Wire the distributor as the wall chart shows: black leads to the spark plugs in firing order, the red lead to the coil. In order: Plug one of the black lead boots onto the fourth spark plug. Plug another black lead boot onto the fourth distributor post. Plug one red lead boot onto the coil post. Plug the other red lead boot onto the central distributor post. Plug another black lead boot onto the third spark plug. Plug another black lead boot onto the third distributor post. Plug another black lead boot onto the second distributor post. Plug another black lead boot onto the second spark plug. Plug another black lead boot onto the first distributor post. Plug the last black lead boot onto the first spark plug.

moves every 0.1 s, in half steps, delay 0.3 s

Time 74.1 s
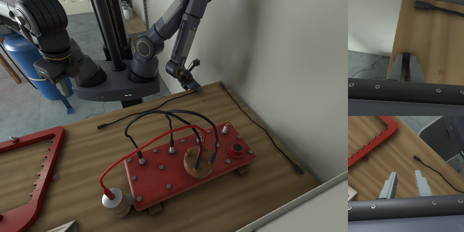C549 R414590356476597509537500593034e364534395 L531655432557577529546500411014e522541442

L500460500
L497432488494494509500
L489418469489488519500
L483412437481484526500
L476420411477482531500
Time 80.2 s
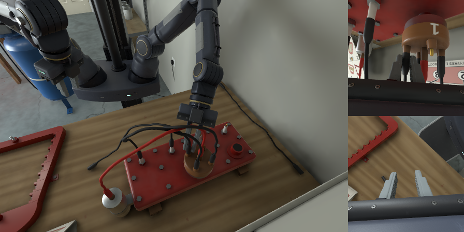C549 R414590356476597509537500593034e364534395 L507614315476565428595500468014e524546430

L497498502500500500511
hold
L498498501
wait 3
R497498499500500500497 L498496504
R501490490499492498500 L503484515502502499500
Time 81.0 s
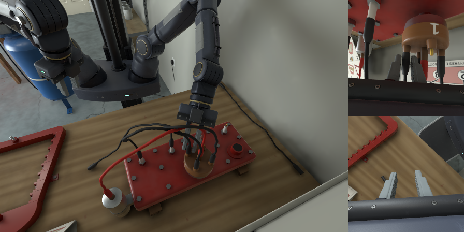C549 R415590356476597509537500593034e364534395 L508613315476565428595500468024e524546430

R504486473497480499500 L511468528503504498500
R507518452497468499500 L523450540510512494500
R509558437498462501500e516536454 L535440547518522491509e500492526
R508586428499460503500 L544440546525534487500
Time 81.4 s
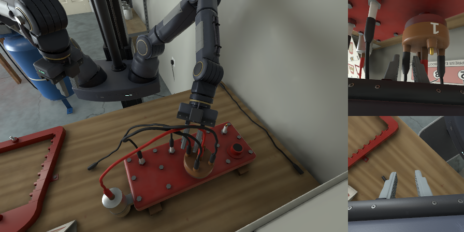C549 R415589355476597509535500593034e364534395 L508613316476566429595500468025e523545431

R510590427500458504500 L551448543529542482500
R510596427502456506500 L556454540533548477500
R511594431500458507514 L556466535530548473500
R508600435498460508500 L557470533528548470500
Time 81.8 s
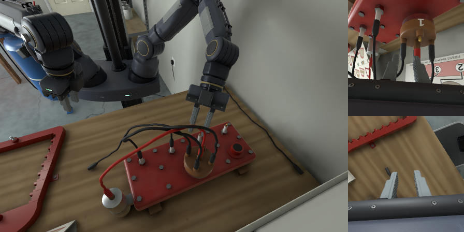C549 R417598343474597502512501599031e368540387 L514602324471574440589499455034e523543436

R506600446497464507500 L555476531527546468500
R502598458498472504500 L555480531526548467500
R500590467497478502500 L557482530522548464500
R497574481498488501500e505538475 L557486530518548462500
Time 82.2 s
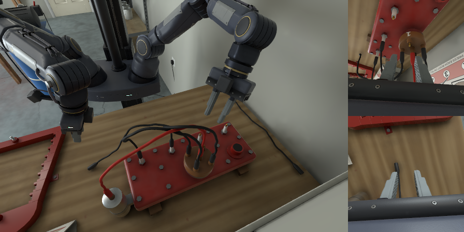C549 R420618328470595495482500598031e374551377 L526594331470590467569497428034e524548427

R496558491498492501500e501532480 L559488533516548461500
R496532498 L557492533513548461500
L558492532510548460500
R498498504 L558494532507546460500
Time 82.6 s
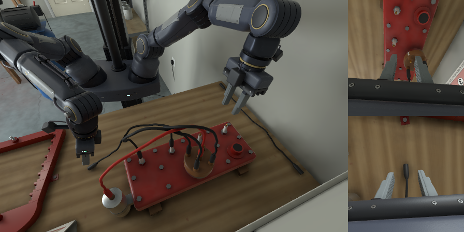C549 R420637321468594489466500594045e377560372 L538590337486598490541496409034e520551415

L558496532504546457500
L559498533501546457500
L557500533497544459500
L553502530496540464500
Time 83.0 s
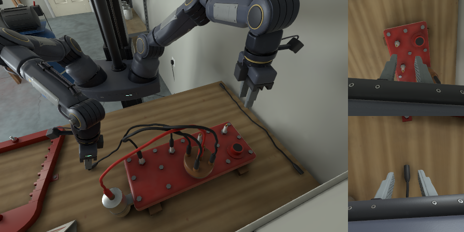C549 R420641320468594488465500594045e377562370 L551589343511599498507497400034e519548417

L551500531494536468500
L544496529495526477500
L540494525495516484500
L524494515497508492500
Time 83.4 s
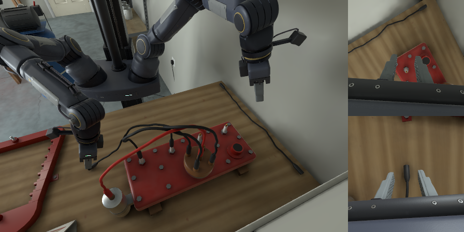C549 R420641320468594488465500594045e377562370 L563590350537592490475499403034e518540431

hold
hold
hold
R494522502502504496486
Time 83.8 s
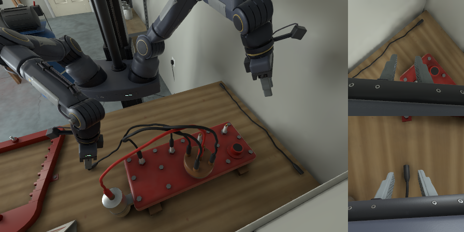C549 R420641321468594488465500594045e377562370 L571589354546587481462500408034e517537439

R490544499503506493500
R487552499503504493500
R491546501500502496500
R494534502
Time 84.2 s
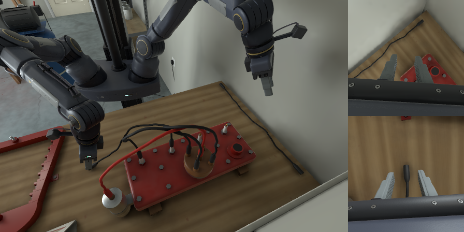C549 R419644320470595489466500594045e376562370 L571589354546587481462500408034e517537439

R496524500
R497512499
hold
hold
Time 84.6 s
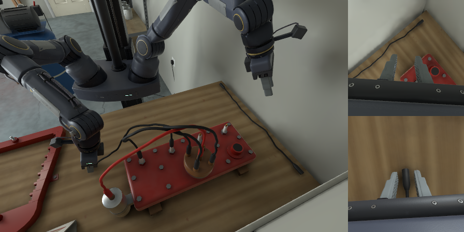C549 R418653320472595490468500595031e375566368 L571589354546587481462500408034e517537439

R497498502502500499469
hold
R498498501
hold
R499498503
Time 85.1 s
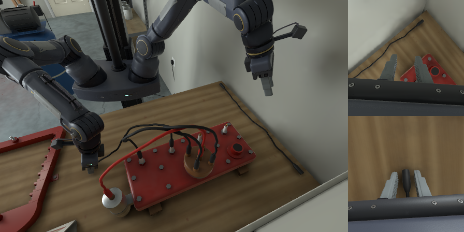C549 R418654320472595490468500595031e375567367 L571589354546587481462500408034e517537439

hold
hold
hold
hold
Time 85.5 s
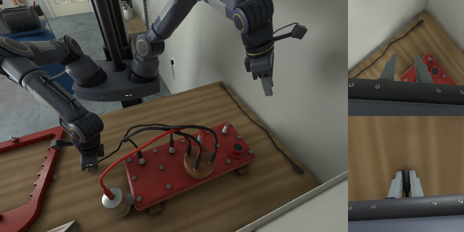C549 R418654320472596491468500595013e375567367 L571589354546587481462500408034e517537439

R498478501
R499456503499502498500
R510432508500506493500
R521418515503514486500
R549418528505520478500e493474514
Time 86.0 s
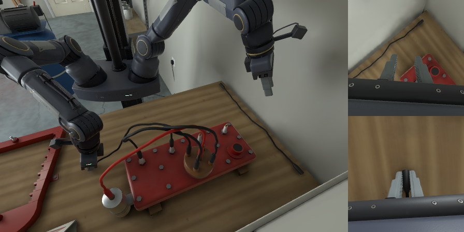C549 R418651320472596491468500595013e375566368 L571589354546587481462500408034e517537439

R574426538503524472500e499480513
R594438542501526468500
R601448542503528467500
R606456539503528467500
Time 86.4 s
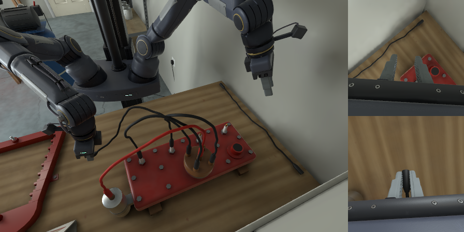C549 R425636324483598495478501598013e373560371 L571589354546587481462500408034e517537439

R610460534500526467500
R613462532499526465500
R614464529499528465500
R616468525497528466500e534504504
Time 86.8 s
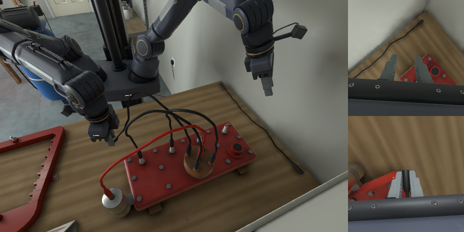C549 R446626332504600497498503600013e376557373 L571589354546587481462500408034e517537439

R617470523494528466500
R613474518494526466500
R615474516492526465500
R616478514491526468500
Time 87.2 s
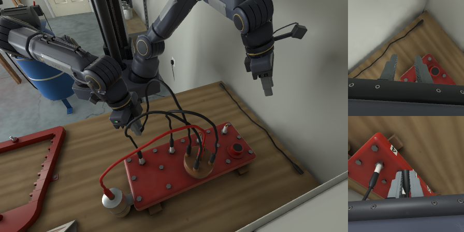C549 R470619337526596493518502598013e383556375 L571589354546587481462500408034e517537439

R616484511489528469500
R608492505489526472500
R603500501488524474500
R585510495490518480500
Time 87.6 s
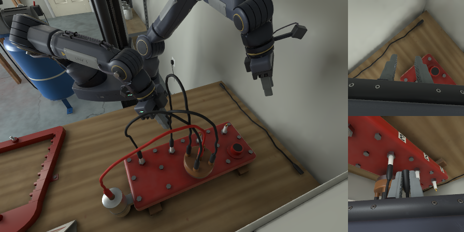C549 R495615340545587482537501593013e393556378 L571589354546587481462500408034e517537439

R566520491491514487500e556536514
R543524489493508493500
R527524490
R508512495499502498500
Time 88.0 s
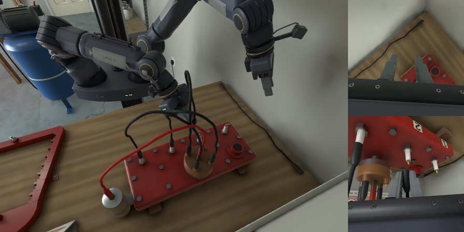C549 R515616340555577468551499586013e407559384 L571589354546587481462500408034e517537439

hold
R497498502
hold
hold
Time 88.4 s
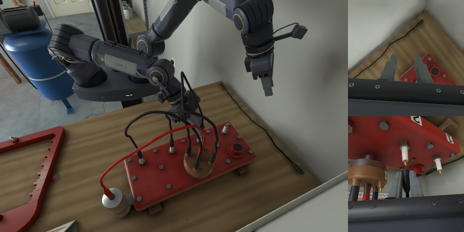C549 R520620338556575465553500585013e414565385 L571589354546587481462500408034e516537439

hold
hold
hold
R497504502501500502500
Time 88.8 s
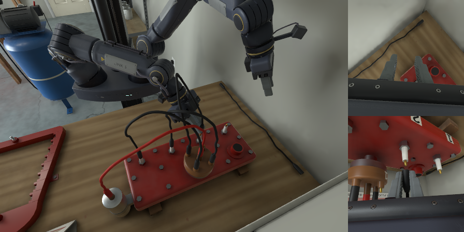C549 R520620338556575465553500585013e414564385 L571589354546587481462500408034e516537439

R497510502
R499512503501500502500
R498512501
R497510502
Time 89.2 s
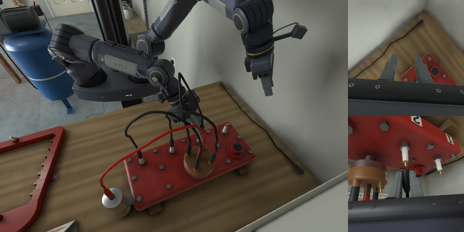C549 R520620338555576465553500585013e414565385 L571589354546587481462500408034e516537439

R497508502
hold
hold
R497502502
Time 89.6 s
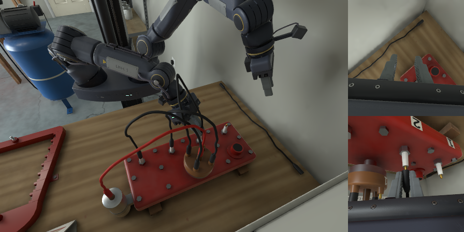C549 R520623338555576466553500585013e414566384 L571589354546587481462500408034e516537439

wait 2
R497506502
R498510501
R498518501
R498528501
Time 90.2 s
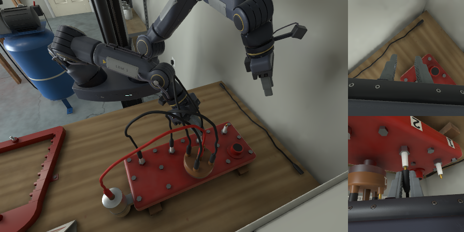C549 R520623338555576465553500585013e414566384 L571589354546587481462500408034e516537439

R498536501
R498542501
R498548501
R498550501
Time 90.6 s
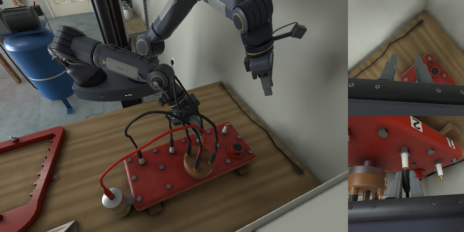C549 R520624338556575465553500585013e414566384 L571589355546587481462500408034e517537439

hold
hold
hold
hold
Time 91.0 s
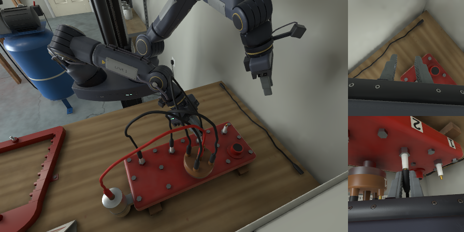C549 R520625338558573464553500585013e414566384 L571589355546587481462500408034e517537439

hold
R498526501
R498512501
R498502501
R498496501
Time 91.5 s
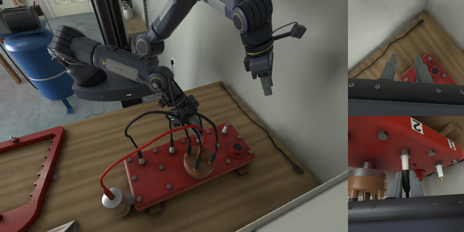C549 R520625338557574464553500585013e414566384 L571589355546587481462500408034e517537439

R498494501
hold
hold
hold
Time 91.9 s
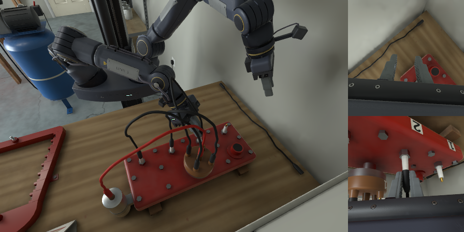C549 R520625338555576466553500585013e415566384 L572589354546587481462500408034e517537439

R498496501
R498498501500500500512
hold
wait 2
R496498505 L498496501499502498504
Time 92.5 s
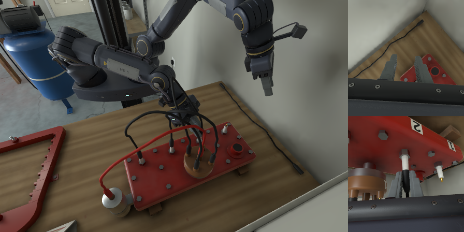C549 R520625338555576466553500585013e415566384 L571589354546587481462500408034e516537439

R488486510 L503478493499504498500
R476470522 L513464482500510496500
R464458540499502498500 L535490458497516492500e528530470
R453458561498502497509 L558530442497520488500e542548459
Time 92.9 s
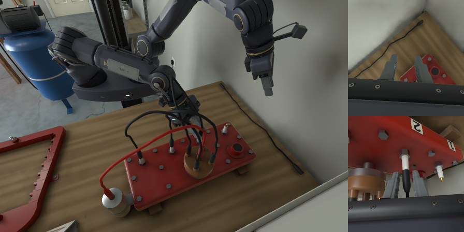C549 R520625339555576466553500585025e415566384 L572589354547586481461500408034e516537439

R446462580498504497500 L571562433494522487500
R437464595498504497500e448412552 L573574432493522485500
R433470603498504497500e451418560 L570580439491520487500
R430476606499504498500 L568588440489520486500
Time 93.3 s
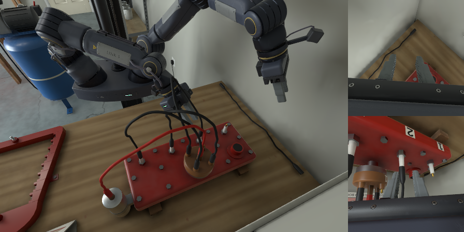C549 R512617348556575464554500584025e408555387 L581590345549583474451502413038e521542434

R428480606501504497500 L566592443487518487500
R424482601 L562596448487518487500
R416482595503500501500 L559600451487516487500
R409482580505498504500 L551598458487514487500
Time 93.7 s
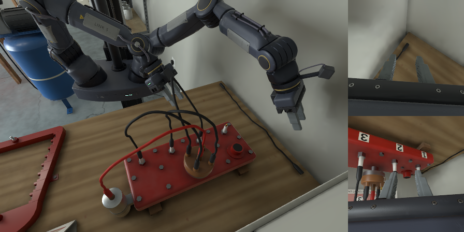C549 R499612368556573462557500582034e397537400 L595607332551577462439501421038e530555425

R396478557507496507500 L543594467489512490500
R386476530509494511500 L536588475491508494500
R386476497509496513500 L524570482494506494500
R389476471507500515500 L515558486
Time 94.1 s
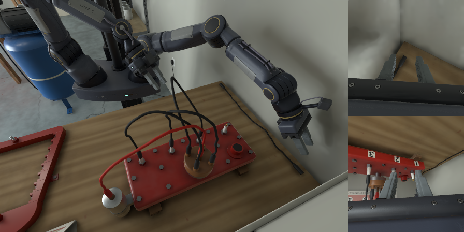C549 R481608385556574463557498582034e383526413 L607627322552569451431501428038e536571419

R402480470505506511500 L506528494
R412486481503510508500 L500510500
R426490500500512504500
R445492511499510503500
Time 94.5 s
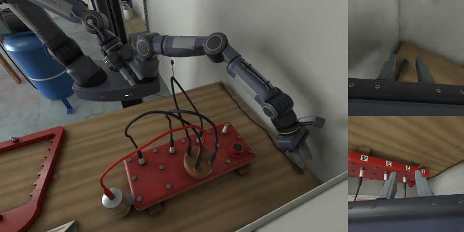C549 R459604383550580468556498583034e362523416 L612641318552567447428500430038e539585414

R469494511
R486498504
L497498499
hold
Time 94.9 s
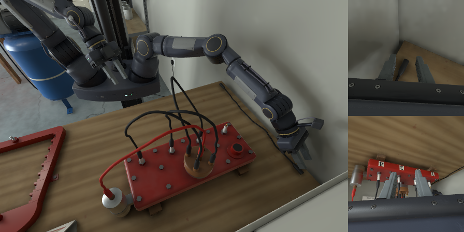C549 R446602383545582465562500578034e350523424 L612642318552566447428500430038e539587414

L498500501
L503520501500496500500
L505542497500494500500
L506552494500494500500
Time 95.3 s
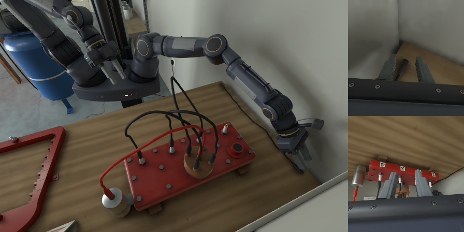C549 R445602383545582465562500578034e349523425 L612642318552566447428500430038e539587413

L507548496500494500500
L505534497
L503522498
L500510500
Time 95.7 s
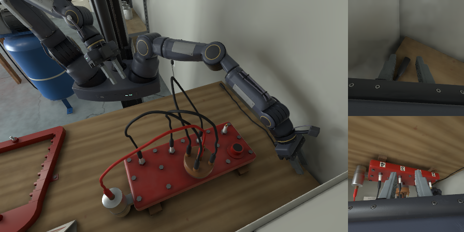C549 R445602383545582465562500578034e349523425 L613651317554567449431500428038e538592410

hold
hold
L498502501500500500463
hold
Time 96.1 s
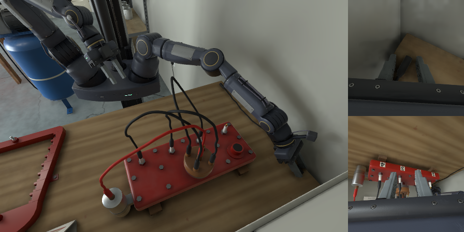C549 R445602383545582465562500578034e349523425 L614655316555566449432500427037e537598407

hold
hold
hold
hold
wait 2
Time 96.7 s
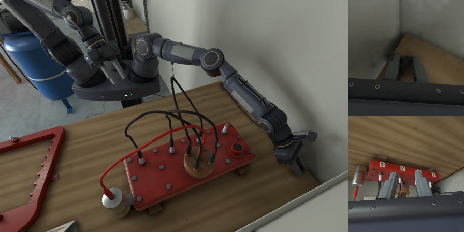C549 R445602383545582465562500578034e350523425 L614655316555566449432500427017e536598407

L498480504
L496458505501498502500
L485428507505490508500
L469416511511482517500e482452490
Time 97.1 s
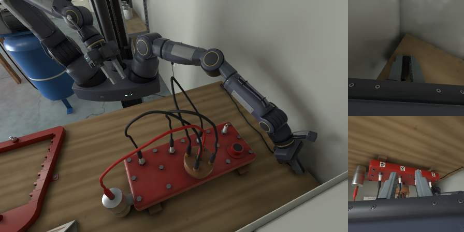C549 R445602383545582465562500578034e350523425 L614655316555566449432500427013e536598407

L443412518515474524500e478438488
L419424526514468529500e476430489
L404432528514464534500e472436490
L399440527512462537500
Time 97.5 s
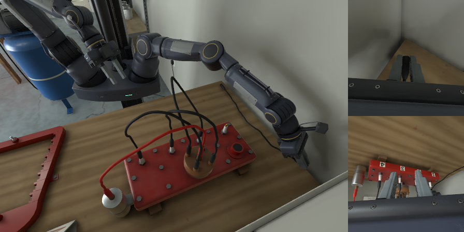C549 R445602383545582465562500578034e349523425 L610641317553573457438498421013e535590407

L396446524509462540500
L395454522507462541500
L397456521505462542500
L397456517503460546500
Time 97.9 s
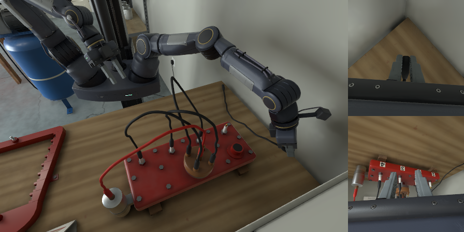C549 R445602383545582465562500578034e349523425 L591628322542587476461494408013e530576406

L400460514501460547500
L400464512499460546500
L404466509498460544500
L406464508494458547500
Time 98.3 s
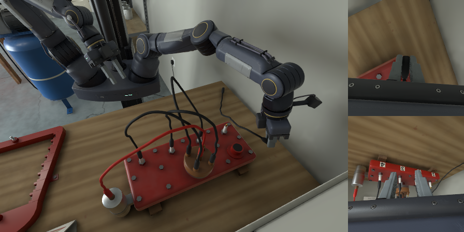C549 R445602383545582465562500578034e349523425 L571619326519597487490489401013e525570403

L410468503493460548500
L410468501491460549500
L411472498489462550500e527490547
L411474495486462549500e534490557
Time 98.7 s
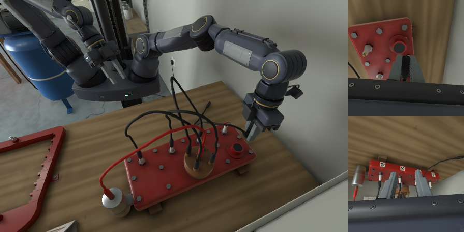C549 R445602383545582465562500578034e349523425 L553612327492599486522488403013e524567405

L418480491484464546500
L422486486485468543500
L432498482486474537500
L440508481488482529500
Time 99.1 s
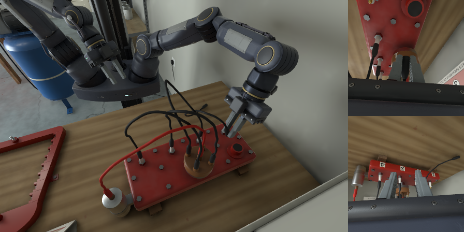C549 R445602383545582465562500578034e349523425 L535607326466590472550493414013e529564414

L456516483490488518500
L470518486495494510500
L484512494
hold
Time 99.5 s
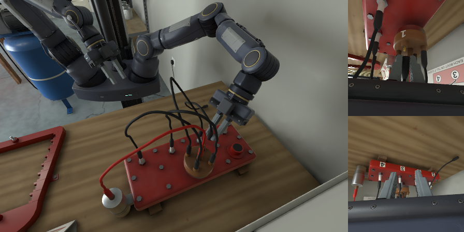C549 R445602383545582465562500578034e349523425 L522607322452577458565499424013e534563423

hold
hold
hold
L498506501501500497500
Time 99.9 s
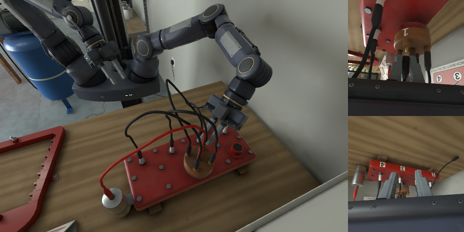C549 R445602383545582465562500578034e349523425 L519610320450575456566500425013e535564423

L498514501502500496500
L497514502
L498512504
L499512503
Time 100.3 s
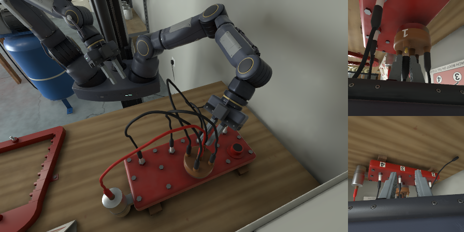C549 R445602383545582465562500578034e349523425 L520611320451576456566500425013e535564423

L499514503
L499518503
L499524503
L499530503
